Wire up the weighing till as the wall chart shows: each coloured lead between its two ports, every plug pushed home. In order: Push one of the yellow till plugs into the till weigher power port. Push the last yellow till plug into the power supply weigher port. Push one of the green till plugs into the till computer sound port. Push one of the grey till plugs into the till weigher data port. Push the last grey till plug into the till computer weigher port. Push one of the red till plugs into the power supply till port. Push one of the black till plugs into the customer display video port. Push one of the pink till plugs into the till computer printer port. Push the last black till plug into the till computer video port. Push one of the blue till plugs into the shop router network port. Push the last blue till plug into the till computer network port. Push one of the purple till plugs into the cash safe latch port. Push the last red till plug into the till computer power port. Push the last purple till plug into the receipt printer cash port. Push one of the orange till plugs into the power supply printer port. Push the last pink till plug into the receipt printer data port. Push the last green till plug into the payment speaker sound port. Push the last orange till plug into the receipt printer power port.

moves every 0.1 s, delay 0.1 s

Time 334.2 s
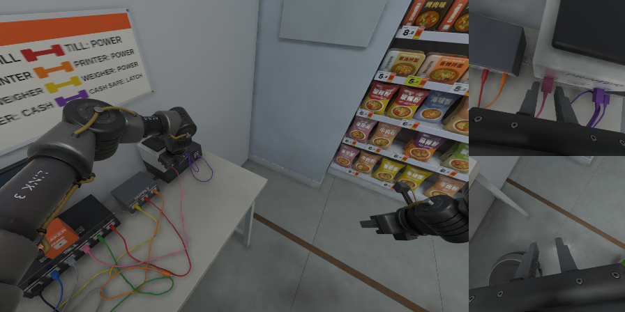C542 R609634316492591541599500517030e659552250 L431639387459587528556500583027e429550325 E500542

R500499500 L517477477499503500503
L511477465499507500500e479470495
L499482456499513500500e466464491
L487489451499517499500e454466486
L479496450498519499500
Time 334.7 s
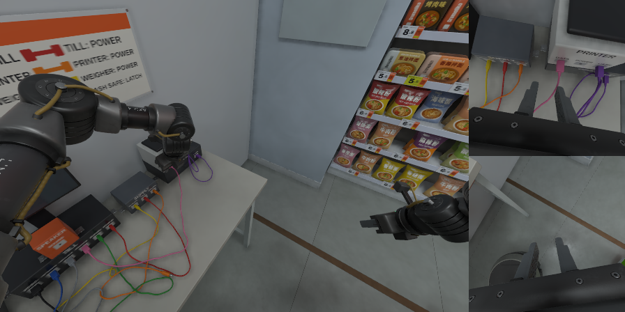C542 R609634317492591541599501517030e659552250 L436630374461587532563500577030e421538323 E500542

L474499451498520499500
L473501453498520499500
L472503453498520499500
L472503453498520499500
L471503453498521499500
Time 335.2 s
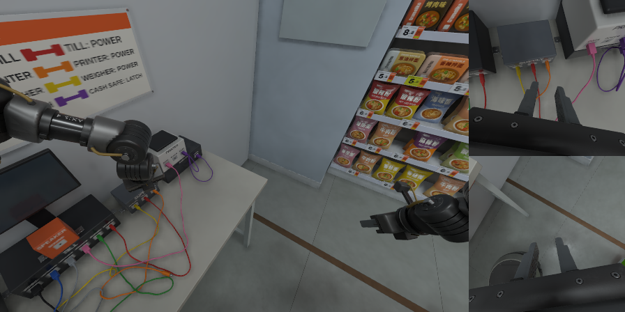C542 R609634317492591541599501517030e659552250 L423629349476588542587500549030e395531313 E500542

L471503454498521499500e435514454
R499500500 L470504454498521499500e434520445
L470505455498520499500e433528433
L470505456498520499500e437532423
L469506460498520500500e445533416
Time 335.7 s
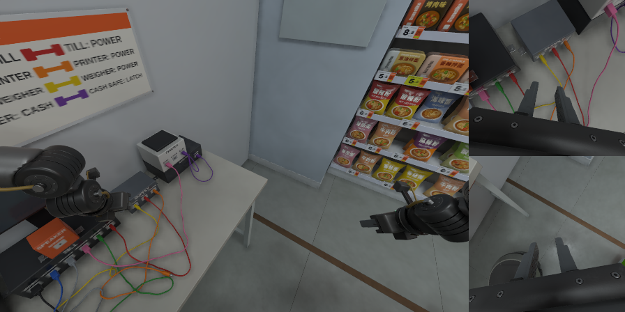C542 R609634317492591541599500517030e659551250 L409630327493589544599500516030e363538289 E500542

L469506468498521500500
L472507480499519500500
L478507495499516500500
L487506503499511500500
L495503505500506500500
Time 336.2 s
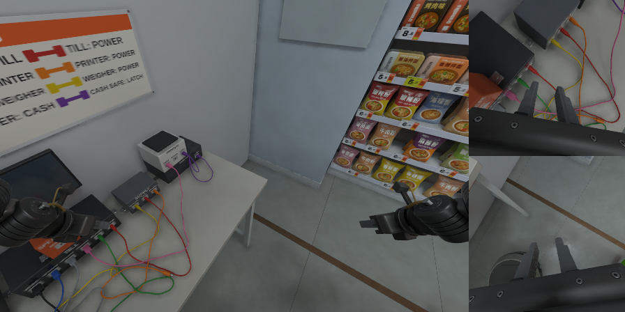C542 R609635317492591542599500517030e660552251 L396634316506591542599500486030e345551254 E500542

L499501502
hold
hold
hold
B500500504
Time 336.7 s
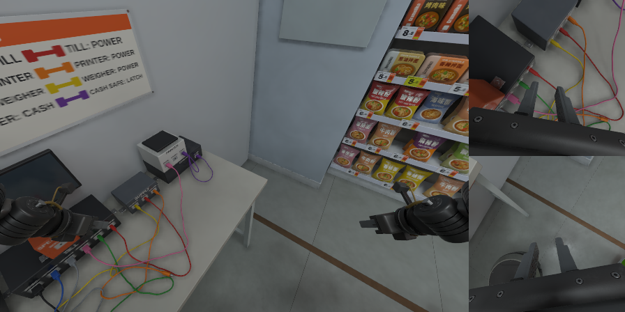C542 R609635317492591542599500517030e659552251 L395635317508590542599500483030e344551251 E500542

B500500512
B500500522
B500500531
L498500499 B500500539
R499500501 B500500547
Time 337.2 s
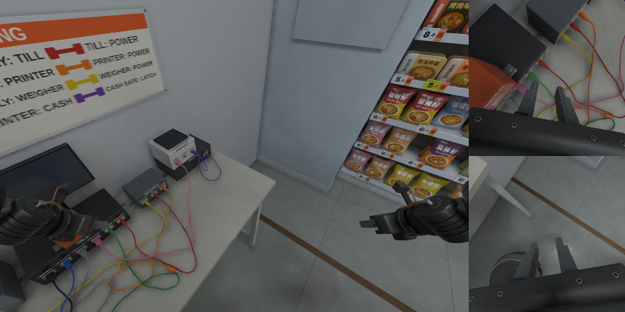C542 R609635317492591542599500517030e660552248 L395635317507590542599500483030e345551254 E500542

R499500501 B500500554
B500500562
B500500568
R499499500 L499500499 B500500572
B500500577
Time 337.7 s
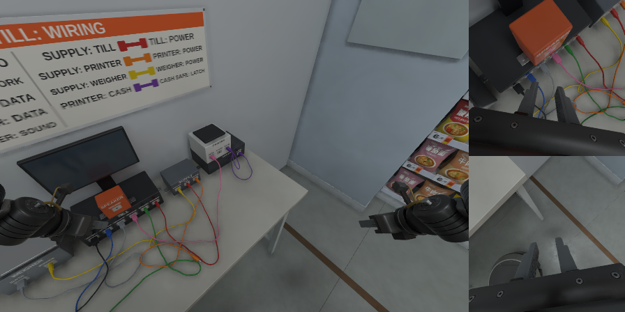C542 R609635317492591541599500517030e660552247 L395635317507590542599500483030e345551255 E500542

B500500581
B500500583
B500500584
R500500500 B500500584
B500500583
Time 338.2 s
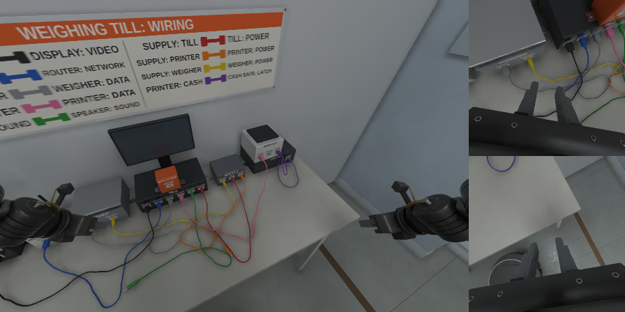C542 R609635317492591541599500517030e660552246 L395635316508590542599500483030e345551255 E500542

B500500582
B500500580
B500500577
B500500572
B500500566
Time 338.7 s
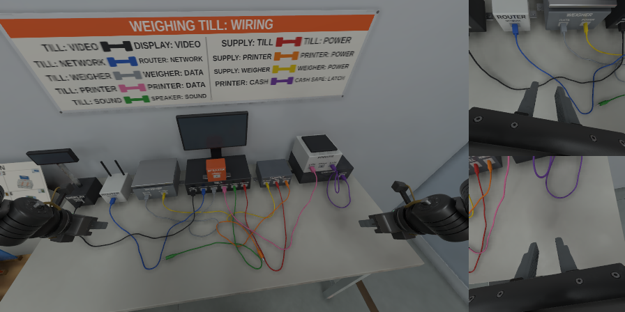C542 R609635317492591541599500517030e660552247 L395635316508590542599500483030e345551255 E500542

B500500559
B500500553
R501500499 B500500545
L501500501 B500500538
B500500528
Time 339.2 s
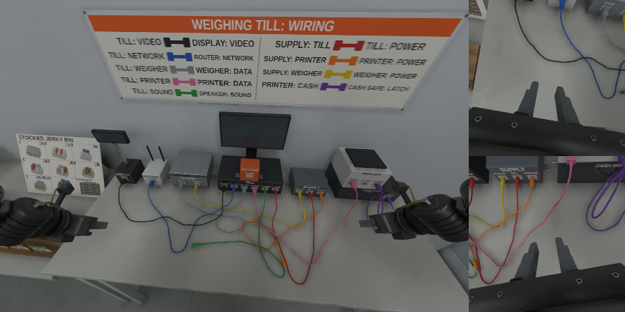C542 R609635317492591541599500517030e660552249 L395635316508590542599500483030e345551253 E500542

B500500520
R501500499 B500500510
L501499500
R501500499
hold
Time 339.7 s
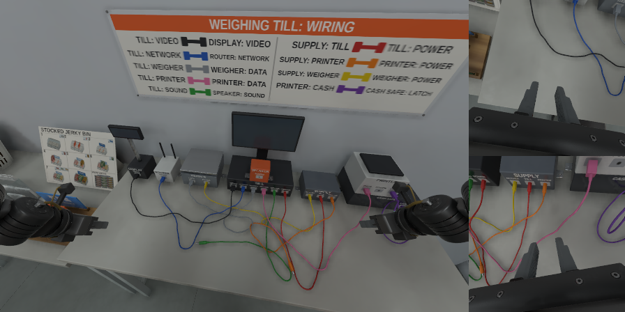C542 R609635317493591541599500517030e659552251 L395635317508590542599500483030e344551251 E500542

hold
hold
R489501500500496500500
R478503500501491500500
R464505500501486500500
R455506501501484500493
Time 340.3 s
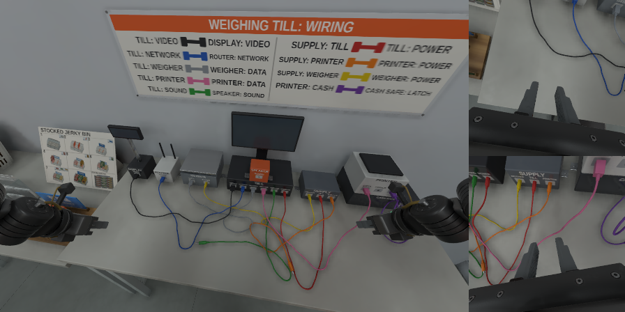C542 R605635317490590541597500523030e659552253 L395634317507590542599500483030e344551251 E500542

R446506501501483501500
R442507500501482501500e480501548
R440507500501482501500e475502552
R440507500501482500500
R440508500501483501500
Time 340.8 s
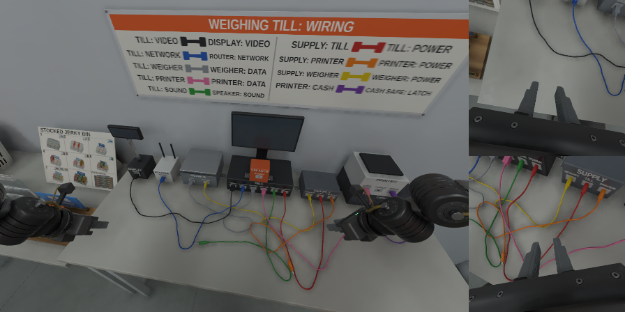C542 R579638317478590538587500549023e651553274 L395634317507590542599500483030e344551251 E500542

R440508499501482501500
R441508499500482501500
R441507499501482501500e456507544
R440507499501483501500e455509542
R440507499501483501500e452511537
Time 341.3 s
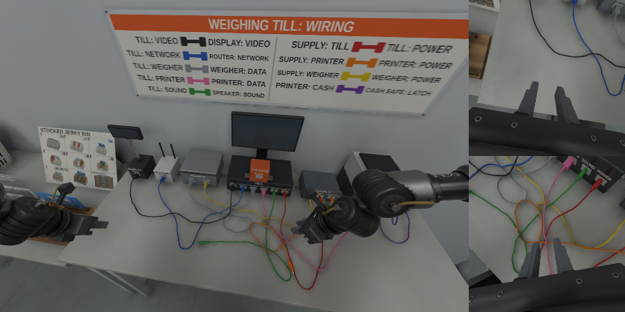C542 R553642317468589532570500571023e632558298 L395634317507590542599500483030e344551251 E500542

R440508499500482501500e453512533
R442508499500482501500e453511528
R442508499501483502500e453511524
R442508499501483502500
R442508499501482501500
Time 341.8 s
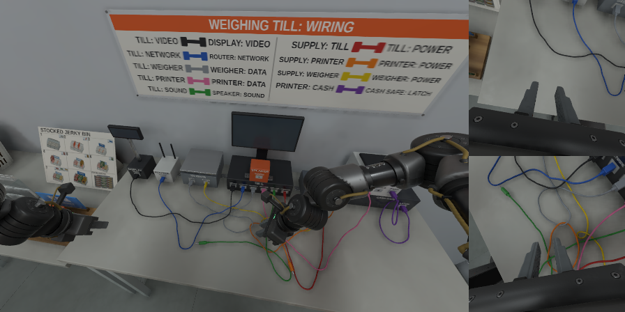C542 R521647317458588520544500590023e608563314 L395635317507590542599500483030e344551251 E500542

R441508499500482501500
R441509498500483501500
R443510498500483502500
R449511498501483502500
R458513499501483501500e460508503
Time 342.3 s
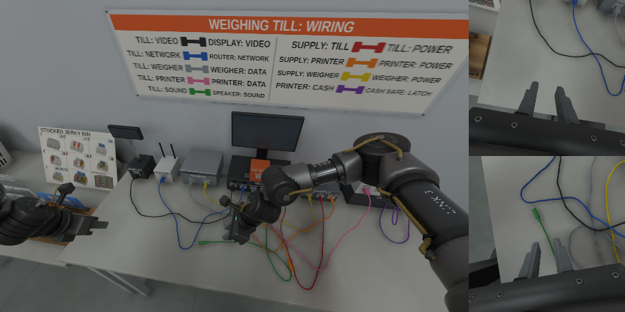C542 R492651316452587507515500599023e583569322 L395635317507590542599500483030e344551251 E500542

R472515499501485501500e472507501
R485515499500488501500
R496511499
hold
hold
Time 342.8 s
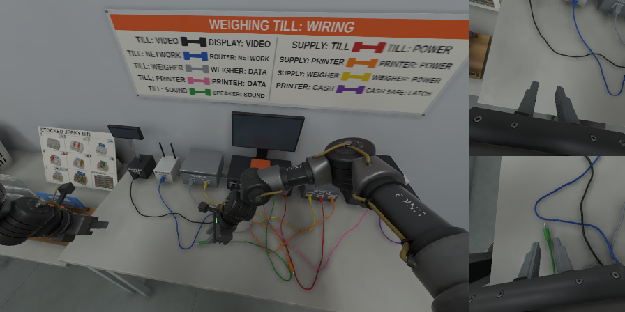C542 R479658316450587496493500600023e571573322 L395635317508590542599500483030e344551251 E500542

R501500500500500500500
hold
hold
R496503500
R492506499
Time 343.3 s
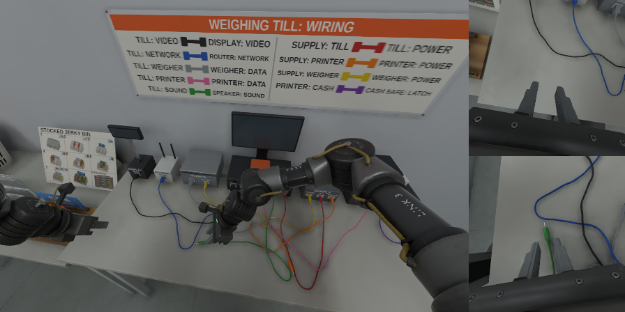C542 R479658316450587496493500600023e571573322 L395635317508590542599500483030e344551251 E500542

R487511499
R486514499
R489517499
R494516500
R498513500
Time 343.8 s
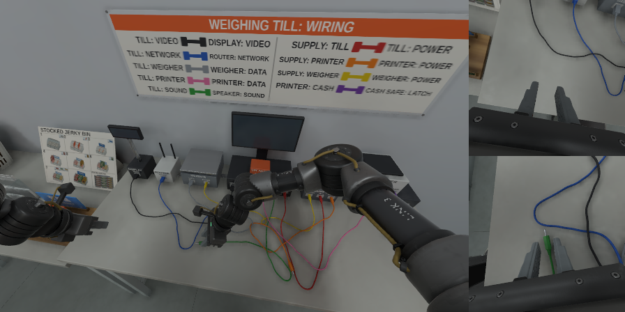C542 R474664316450587496493500600023e565577321 L395635317508590542599500483030e344551251 E500542

R500509500
hold
hold
R500500500
R501500500500500500477
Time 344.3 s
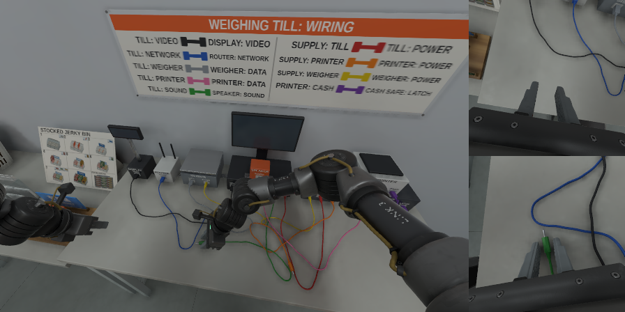C542 R473668315450587496493500600023e564580320 L395635317508590542599500483030e344551251 E500542

hold
hold
hold
hold
hold
hold
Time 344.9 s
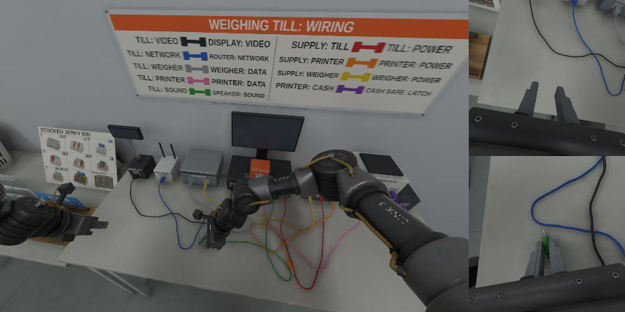C542 R473668315450587496493500600010e564580320 L395635317508590542599500483030e344551251 E500542

hold
R500496500
R500491500
R500483501500504500500
R500478501500510500500
R502473502500515500500
R504471502500518500500
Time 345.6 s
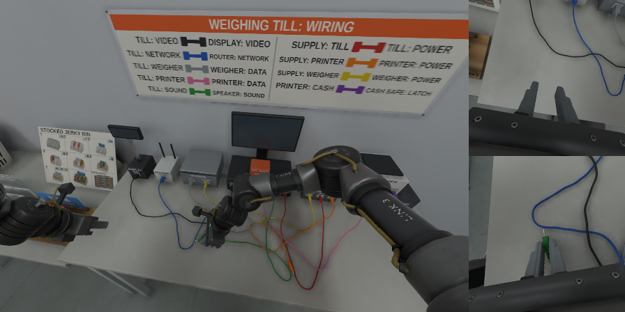C542 R473662316450587499499500600010e565577321 L395635317508590542599500483030e344551251 E500542

R510472502500519500500
R515474502500520500500
R522480505500520500500
R526484510500520500500
R528489514500520500500
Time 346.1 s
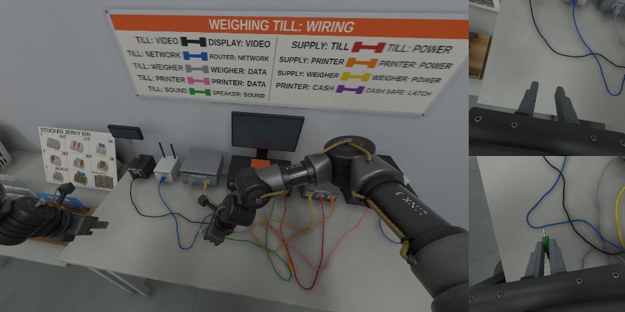C542 R479649317452587515530500595010e570570323 L395635317508590542599500483030e344551251 E500542

R528491516500520500500e513487501
R528492517500520499500
R528493517500520499500
R528494518500519499500
R529494518500520500500
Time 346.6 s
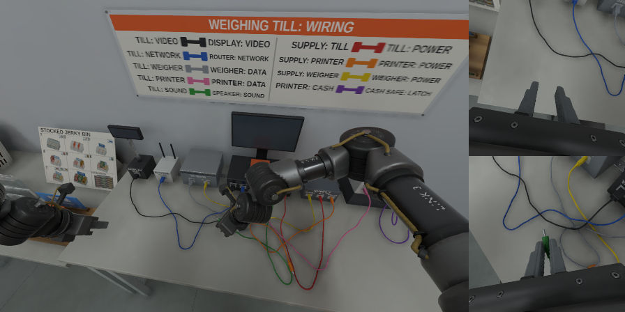C542 R493645325460587530561500580010e577565323 L395635317508590542599500483030e344551251 E500542

R529494518500520500500
R530494517500520500500
R530495517500519499500
R530497516500520499500
R530498517500520499500
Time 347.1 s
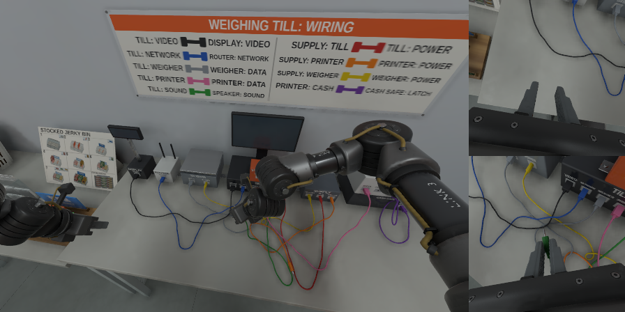C542 R506642332471587541582501558010e582561323 L395635317508590542599500483030e344551251 E500542

R530498517500520500500
R527499520500520500500
R523499523500520500500e497491500
R517500527500520499500e489487503
R512499529500520499500e482483503
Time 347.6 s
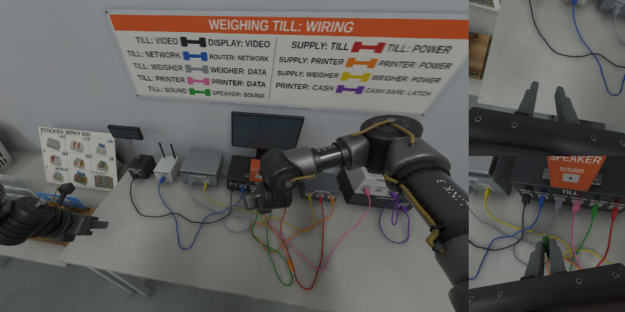C542 R521641343488587548597501524010e584557323 L395634317507590542599500483030e344551251 E500542

R508500526500520499500e478486504
R507499521500519500500e479487504
R505499515501516500500e478488503
R504499510501513500500e482492502
R502499505500508500500e488495502
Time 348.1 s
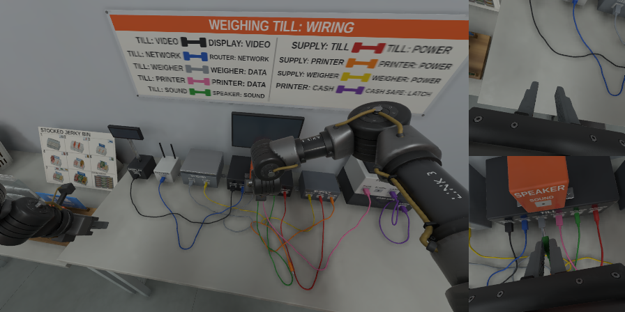C542 R525641354504587550600500492010e575550324 L395635317507590542599500483030e344551251 E500542

hold
R500500500
hold
hold
hold
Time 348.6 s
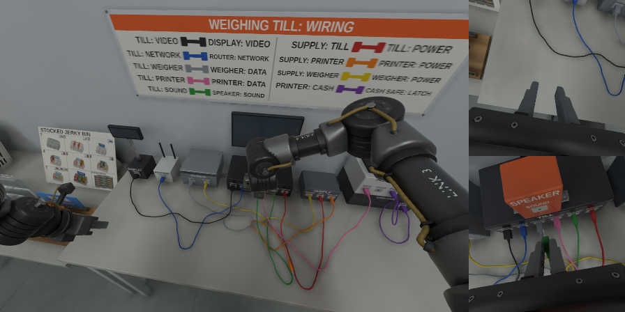C542 R526641355507587549599500485010e572549324 L395634317507590542599500483030e344551251 E500542

hold
R499500500
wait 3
R502500506
R503500512
R504500517
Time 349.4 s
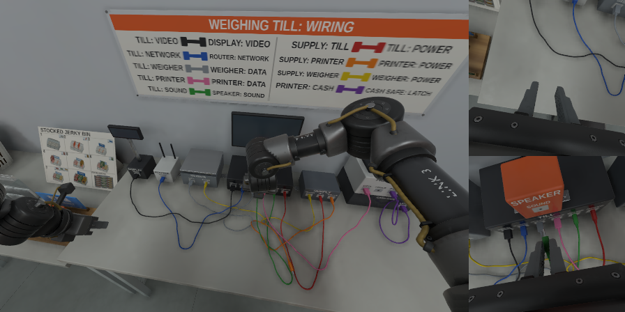C542 R525641356507587549599500485010e572549324 L395635317508590542599500483030e344551251 E500542

R503499518
R503499515
R502499510
R501500507
R501500506
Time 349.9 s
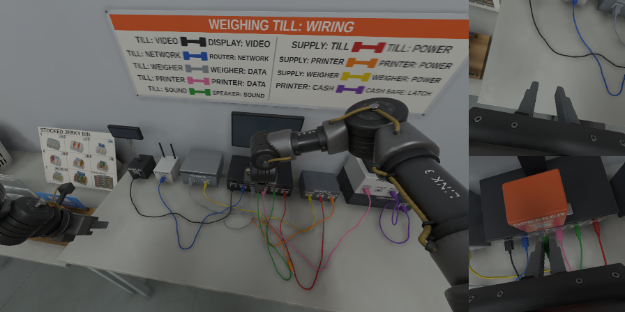C542 R527641363507587549599500485010e574550324 L395635317508590542599500483030e344551251 E500542

R501500506
R501499505
R501500507
R501500509
R501500511
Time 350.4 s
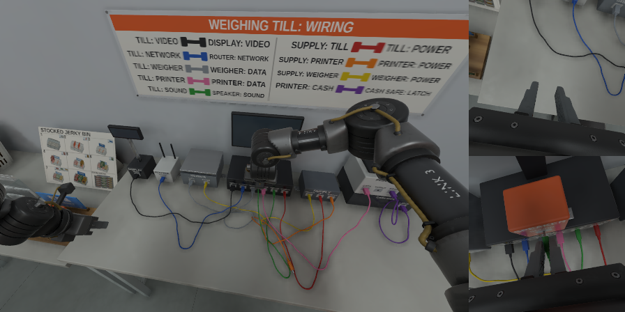C542 R527641366507587549599500485010e574550325 L395634317507590542599500483030e344551251 E500542

R501500512
R502500514
R502500514
R501500511
R501500510
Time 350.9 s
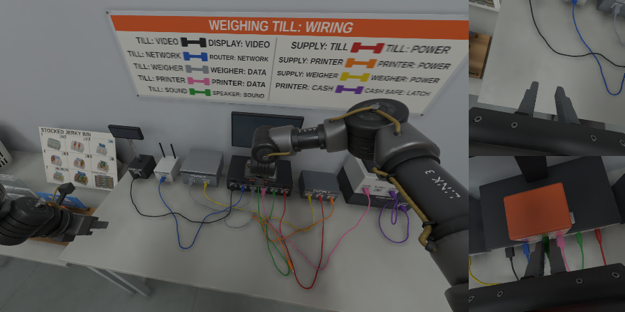C542 R528641369507588547599500485010e574550325 L395634317507590542599500483030e344551252 E500542

R501500507
R500500504
R500500501
R499500499
hold
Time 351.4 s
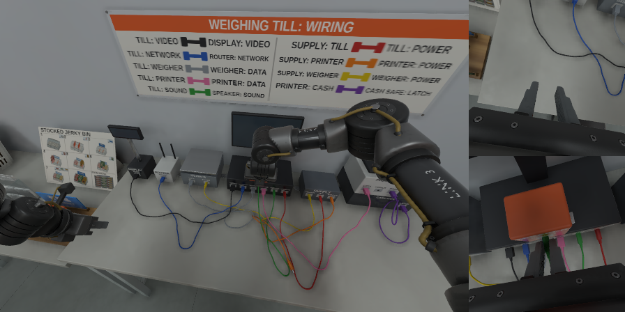C542 R528641368507587548599500485010e574550324 L395634317508590542599500483030e344551251 E500542

R499500499
hold
hold
R499500499500500500512
hold
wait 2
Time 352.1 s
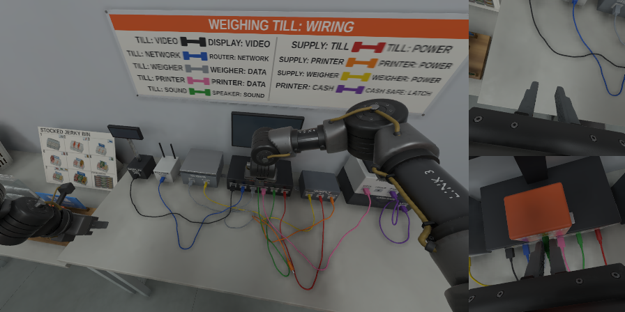C542 R528641368508587549599500484010e574550324 L395634317507590542599500483030e344551251 E500542

hold
hold
R501499499
R500497497
R499495495
R499493492
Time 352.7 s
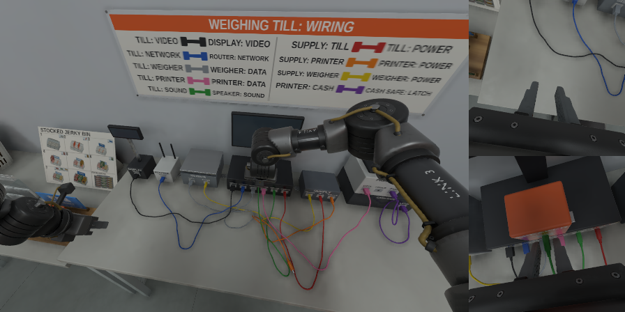C542 R527640367508587549599500484022e574550324 L395635317508590542599500483030e344551251 E500542

R499491489500502500500
R500489487500508500500e487488501
R499489485500513500500e477481500
R500489484500518499500e468476499
R501489483500520499500e466474497
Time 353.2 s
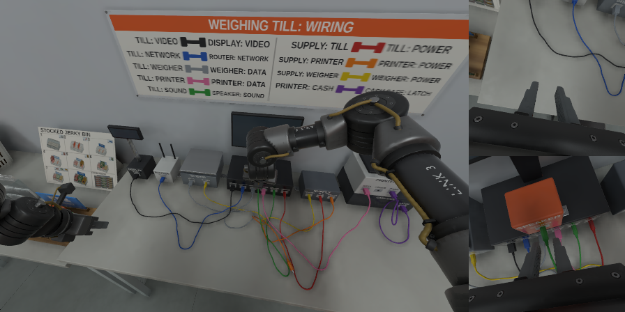C542 R527636362512587549597501476022e570545324 L395635317507590542599500483030e344551251 E500542

R502489483500521500500e466473495
R504493482500521500500e467474493
R506494481499521500500e469476492
R507497480499521499500e474484493
R507499479499521499500e480493495
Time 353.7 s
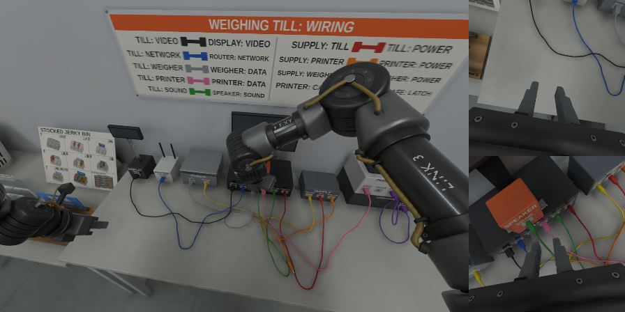C542 R528632353527587542583501444022e554532322 L395635317507590542599500483030e344551251 E500542

R508501479500521500500e481494495
R508502480500521500500e487497497
R509504481500520500500e489501498
R509505480499521500500e490502498
R509505481499521500500e492500498
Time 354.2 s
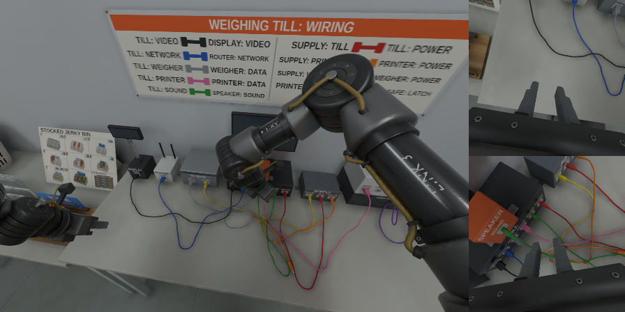C542 R532633343540587529558501419022e547530320 L395635317508590542599500483030e344551251 E500542

R509505481500521500500e494503499
R509507481500520500500
R509507480500520500500
R509507481499521500500e500504501
R509507482499521500500e498502500
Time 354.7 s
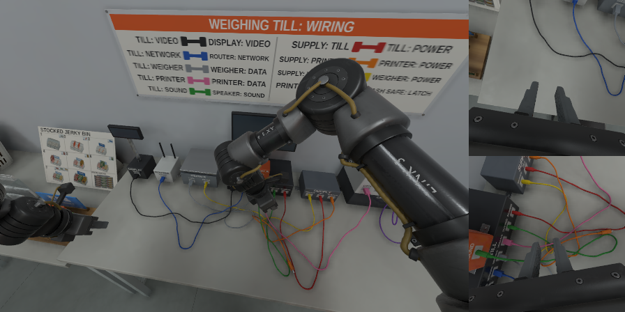C542 R536635334548587514527501404022e545532320 L395634317508590542599500483030e344551251 E500542

R508507482500521500500
R508507482500520500500
R508508482500520500500
R509509482499521500500
R508509482499521500500
